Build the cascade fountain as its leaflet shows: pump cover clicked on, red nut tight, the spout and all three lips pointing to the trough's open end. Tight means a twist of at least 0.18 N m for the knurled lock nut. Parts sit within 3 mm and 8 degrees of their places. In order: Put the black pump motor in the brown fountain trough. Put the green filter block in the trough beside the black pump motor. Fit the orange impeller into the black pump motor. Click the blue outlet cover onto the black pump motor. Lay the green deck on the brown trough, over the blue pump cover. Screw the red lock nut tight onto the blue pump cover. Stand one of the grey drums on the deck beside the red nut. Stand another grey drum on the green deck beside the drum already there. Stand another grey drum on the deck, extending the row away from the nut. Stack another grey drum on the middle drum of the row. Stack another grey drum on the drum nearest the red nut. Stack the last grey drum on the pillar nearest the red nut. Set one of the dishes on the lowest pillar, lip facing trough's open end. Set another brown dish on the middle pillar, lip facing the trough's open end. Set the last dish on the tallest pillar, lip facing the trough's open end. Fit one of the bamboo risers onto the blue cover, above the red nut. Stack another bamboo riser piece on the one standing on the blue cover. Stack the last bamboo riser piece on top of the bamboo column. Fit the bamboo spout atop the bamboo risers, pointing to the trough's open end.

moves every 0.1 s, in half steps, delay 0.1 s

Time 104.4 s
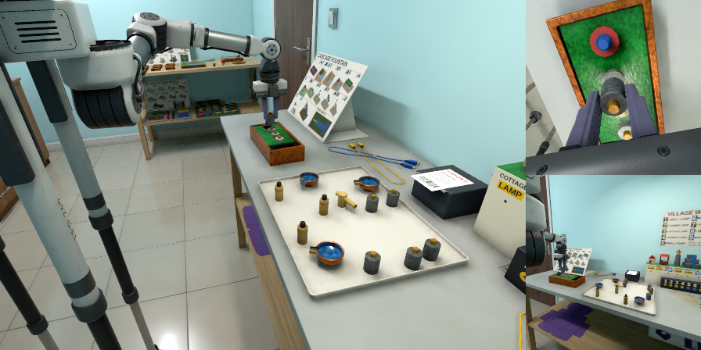C529 R508591516500600500596500527026e422515490

R500512500
R500512500
R500512500
R500514500
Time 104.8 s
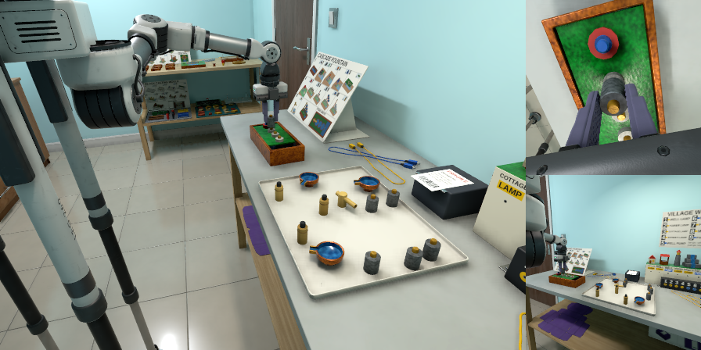C529 R508593516500600500596500527026e422516490

R500514500
R500512500
R500508500
hold
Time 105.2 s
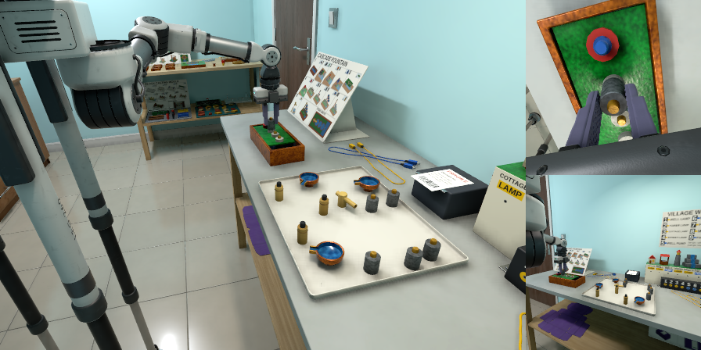C529 R508595516500600500596500527026e423517491

hold
R500500500
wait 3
R500500500500500500510
R500500500500500500509
hold
hold
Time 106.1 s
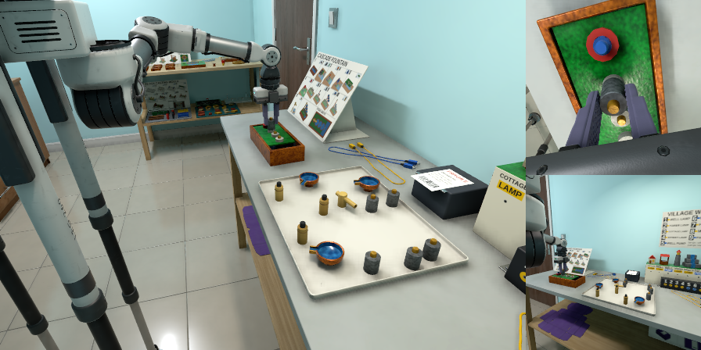C529 R508595516500600500596500527036e423517491

hold
hold
R500488500
R500456500
R507430488500500500504
